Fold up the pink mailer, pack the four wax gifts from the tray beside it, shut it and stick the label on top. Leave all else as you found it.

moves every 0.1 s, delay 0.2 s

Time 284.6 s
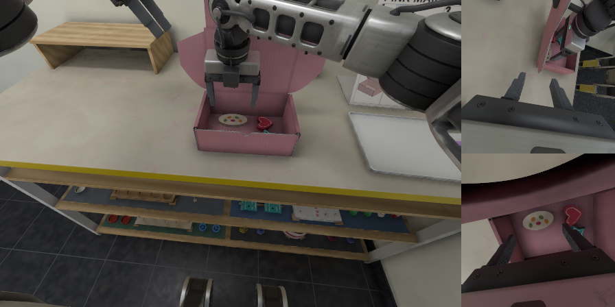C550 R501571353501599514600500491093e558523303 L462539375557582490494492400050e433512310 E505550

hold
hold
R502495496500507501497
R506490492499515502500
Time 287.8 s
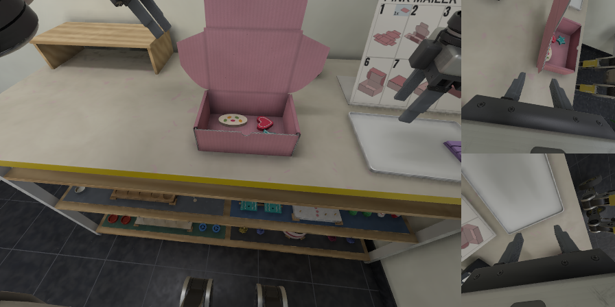C550 R593562330500600505457505410065e621525264 L462539375557582490494492400050e433512310 E505550

R536505493499518500500
R536506494499518501500
R535507494500518501500
R534508494500518500500
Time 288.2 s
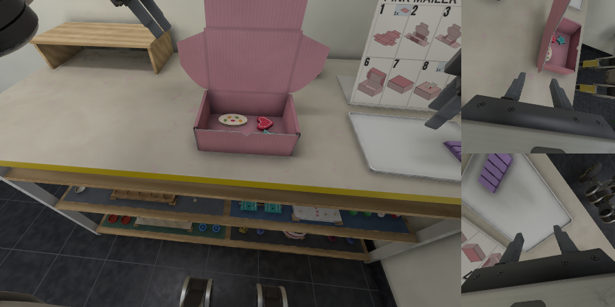C550 R609564327500600504433503425062e624526257 L462539375557582490494492400050e433512310 E505550

R533508495499518500500
R532508496499518500500
R530509496499519500500
R528509496499519500500
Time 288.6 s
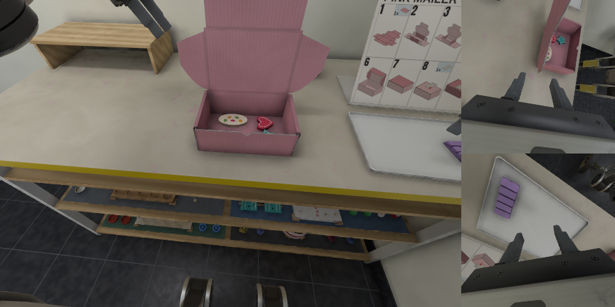C550 R623568325500600503416502446062e626528253 L462539375557582490494492400050e433512310 E505550

R527510496500518500500
R526511497500518500500
R524512498499518500500e499499500
R521514499499518500500
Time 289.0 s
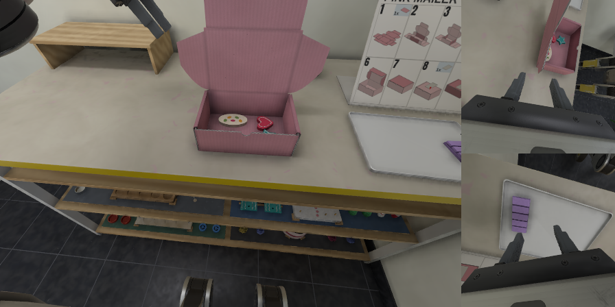C550 R634571323500600502405501469062e626528252 L462539375557582490494492400050e433512310 E505550

R518515499500518500500
R515517498499517500500
R511516499499513500500
R506514500500508500500
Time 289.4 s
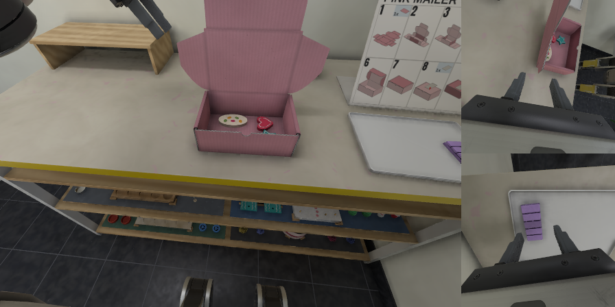C550 R643578322500600500400500496062e626529252 L462540375557582490494492400050e432512310 E505550

R503509500
hold
hold
hold
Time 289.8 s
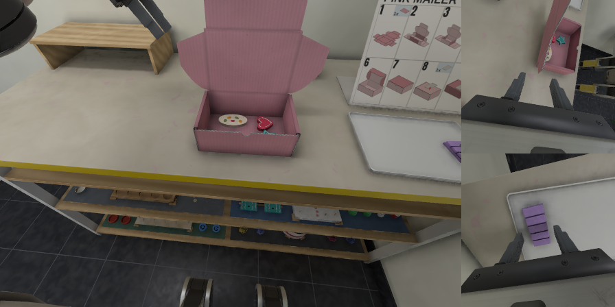C550 R645583322500600500400500506062e625531253 L462540375557582490494492400050e432512310 E505550

R500512501500500500503
R500522501
R500522499500500500497
R500514499
R500507499
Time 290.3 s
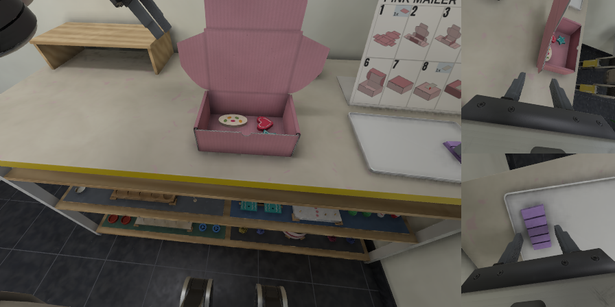C550 R645589322500600500400500506063e625533253 L462540375557582490494492400050e432512310 E505550

hold
hold
hold
R500500500500500500503
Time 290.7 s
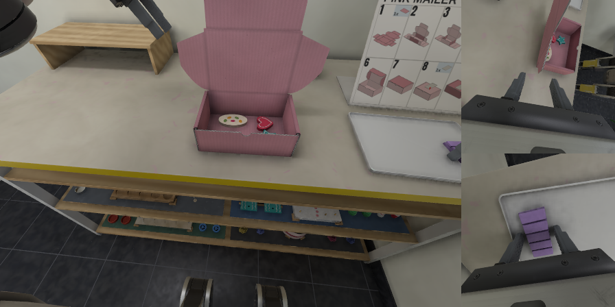C550 R645592322500600500400500506061e625533253 L462540375557582490494492400050e432512310 E505550

hold
hold
R500500500500500500497
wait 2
R500500500500500500497
hold
R500500500500500500497
hold
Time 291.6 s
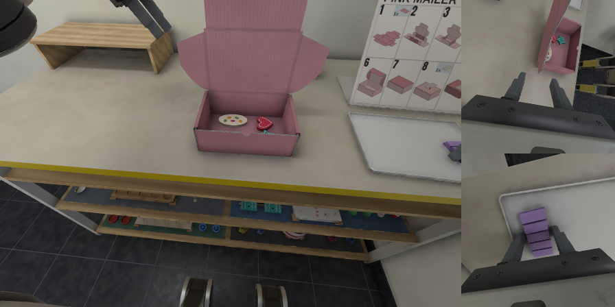C550 R645592322500600500400500506055e625533253 L462540375557582490494492400050e432512310 E505550

R500500500500500500497
hold
R500500500500500500497
hold
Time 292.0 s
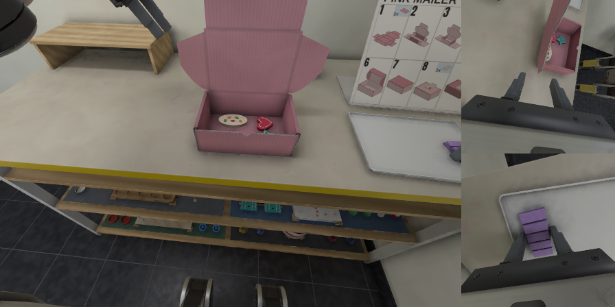C550 R645592322500600500400500506049e625533253 L462540375557582490494492400050e432512310 E505550

R500500500500500500497
hold
R500500500500500500497
hold
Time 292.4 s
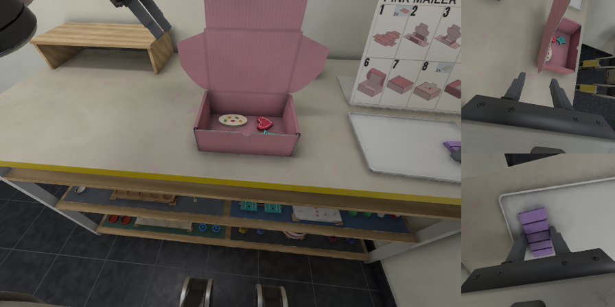C550 R645592322500600500400500506045e625533253 L462540375557582490494492400050e432512310 E505550

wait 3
R500492501
R500485501
R498480501
R495479501
R490477501
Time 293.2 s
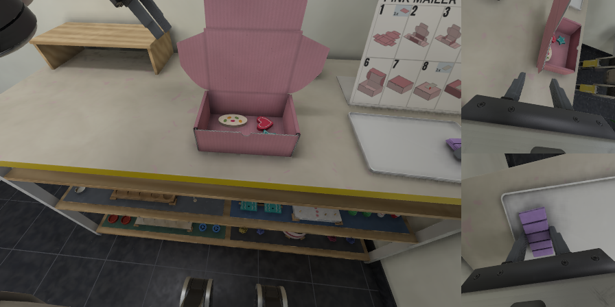C550 R645589322500600500400500506045e625532253 L462540375557582490494492400050e432512310 E505550

R485476500
R479477501500495500500
R474479502500490500500
R469482504499487500500
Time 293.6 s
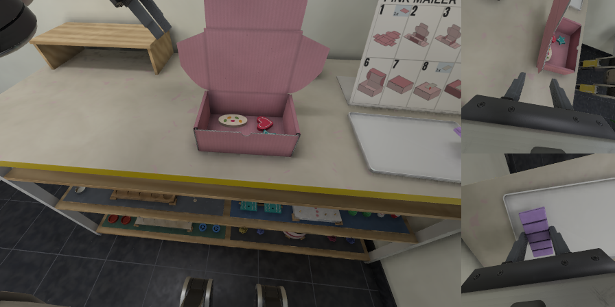C550 R640577323500600500400500505045e626529252 L462540375557582490494492400050e432512310 E505550

R467483505499486500500
R464485506500485500500
R461486505500485500500e497493507
R458487505500486501500 Le504501500
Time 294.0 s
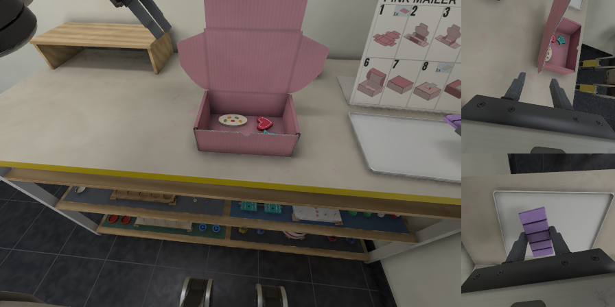C550 R626570324501600500401501486045e625528254 L462540375557582490494492401050e432512310 E505550

R456488505500486501500
R454491506500485500500
R451491508500485500500
R450492509499486500500e488493522
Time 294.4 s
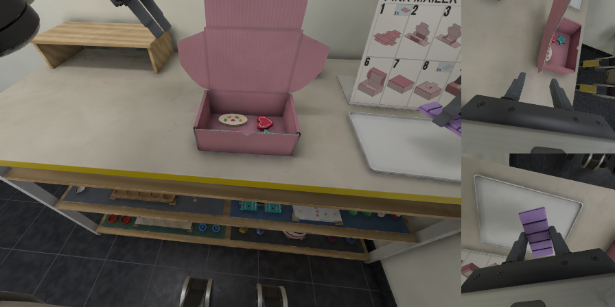C550 R608564327500600500407500464045e623526259 L462539375557582490494492401050e433512310 E505550

R451494508499486501500
R452495507500486501500
R451495505500486500500
R450496506500485500500
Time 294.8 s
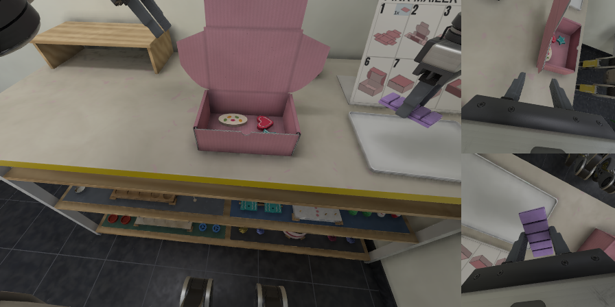C550 R589561330501600500415500447045e619524267 L462539375557582490494492400050e434512310 E505550

R449497506500485501500
R450499506500486501500
R452500506500486500500
R453501506500486500500
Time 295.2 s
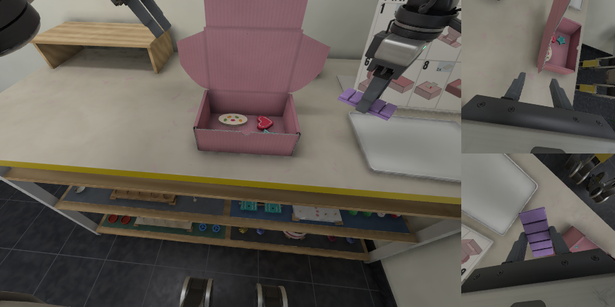C550 R565559333500600500431500428045e608522281 L462539375557582490494492400050e434512310 E505550

R453502506500486500500
R454503506500486501500
R455504506500485501500e470496518
R456504506501485500500 Le499500500
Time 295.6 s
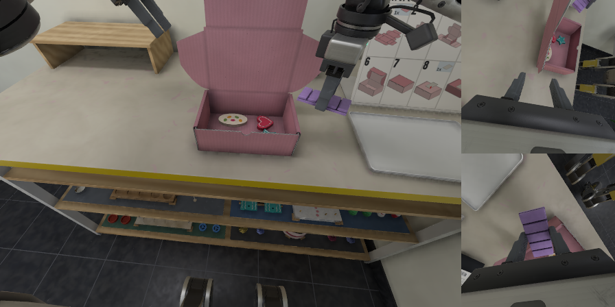C550 R544560336501600500448500415045e595522291 L462539375557582490494492400050e434512310 E505550

R457503505501486500500
R459504505500486501500
R463506505500486500500
R465507505500486500500
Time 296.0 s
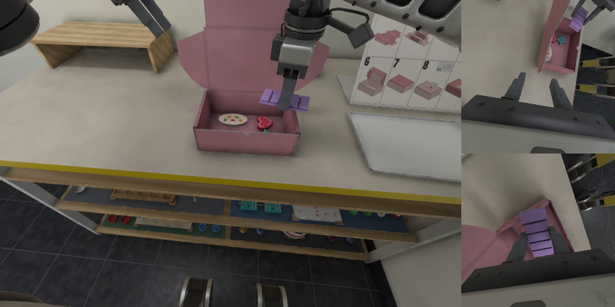C550 R528561338501600500465500406045e585520297 L462539375557582490494492400050e433512310 E505550

R467508504500486500500
R470510504500490500500
R474511504501495501500
R479513503
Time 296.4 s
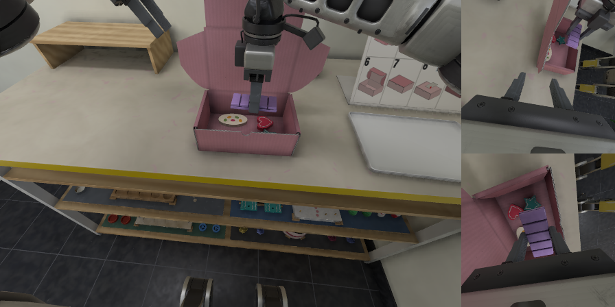C550 R510565340501600499488500401045e568522302 L462539375557582490494492400050e433512310 E505550

R484514502
R491509502500500500500
hold
R500500500
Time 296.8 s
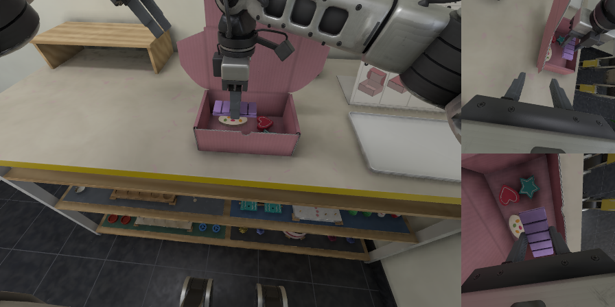C550 R502570341500600500491500400045e562524303 L462539375557582490494492400050e433512310 E505550

hold
R500502500
R500514500
R499527500
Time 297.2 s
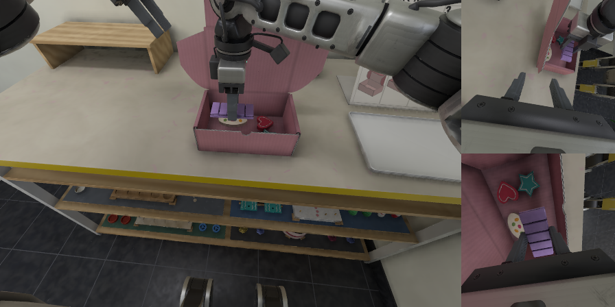C550 R502571342500600500491500400045e562524303 L462539375557582490494492400050e433512310 E505550

R499533500
R499531499
R499526499
R499520500
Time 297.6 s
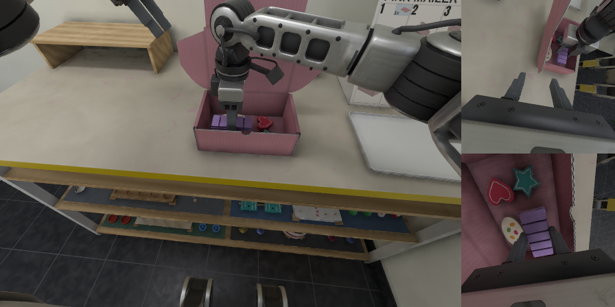C550 R501584341500600500491500400045e562531303 L462539375557582490494492400050e433512310 E505550

R500513500
R500508500
hold
R500501500
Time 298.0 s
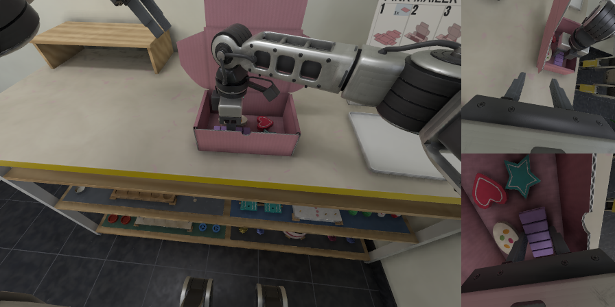C550 R501590341500600500491500400045e562534303 L462539375557582490494492400050e433512310 E505550

hold
hold
R500500500500500500509
hold
hold
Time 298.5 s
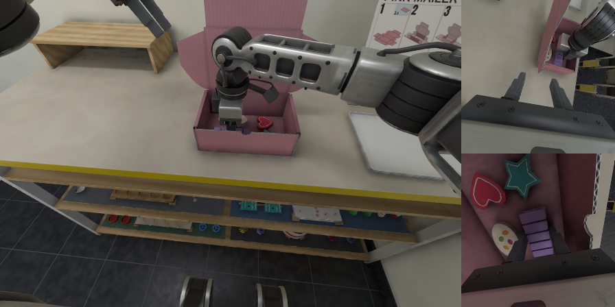C550 R501590341500600500491500400046e562534303 L462539375557582490494492400050e433512310 E505550

hold
R500497500
R501492500
R501482499
R501470499
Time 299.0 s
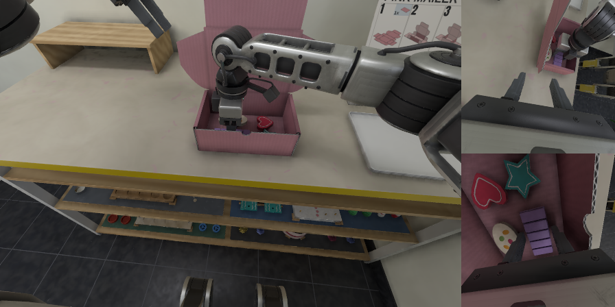C550 R501589341500600500491500400054e562533303 L462539375557582490494492400050e433512310 E505550

R500462499
R499458500
R499466500
R500483500
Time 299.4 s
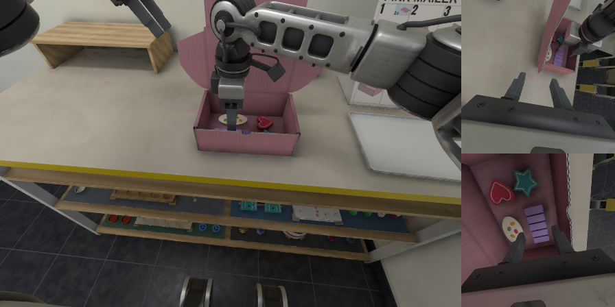C550 R501574341500600500491500400054e562526303 L462539375557582490494492400050e433512310 E505550

R500497500
hold
hold
R506493500500500503500
R513486500501500507500
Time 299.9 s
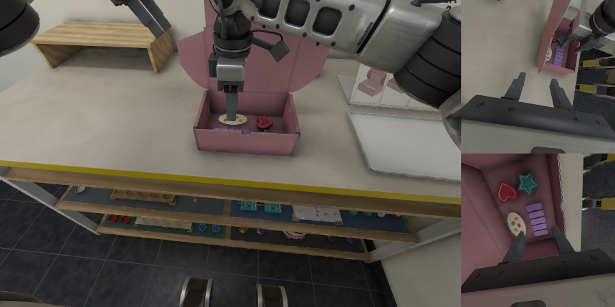C550 R501569341500600500491500400054e561523303 L462539375557582490494492400050e433512310 E505550

R520482500501501509500
R524482500500501509500
R527481500500500508500
R531481500500500508503
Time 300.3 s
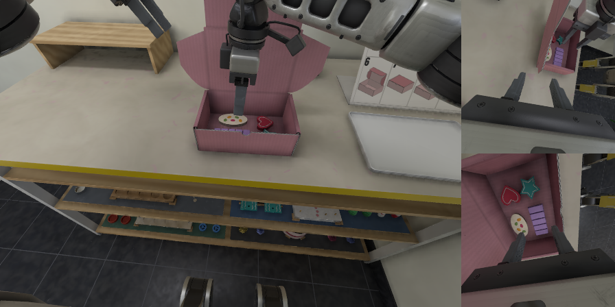C550 R508563341490599501490500400054e573523301 L462539375557582490494492400050e433512310 E505550

R534481500500500508500
R536482501500501508497
R537483502500501508500
R538483503500500509497
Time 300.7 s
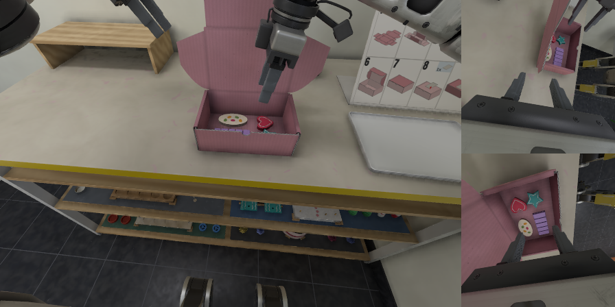C550 R519556341479598501490499400057e585523297 L462539375557582490494492400050e433512310 E505550

R539483504500500508500
R540484505500501508497
R539485506501501508500
R539486508501500508497
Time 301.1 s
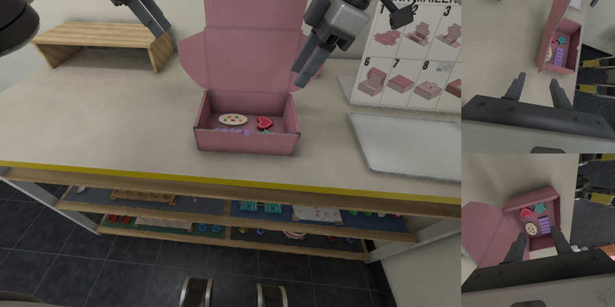C550 R538548342466594502489499401048e600524288 L462539375557582490494492400050e433512310 E505550

R538487511500500508500
R536489514500500508497 L500500500500500500497
R533491517500501508500 L500502499501500499500
R528492521500501508500 L500503497501500497496
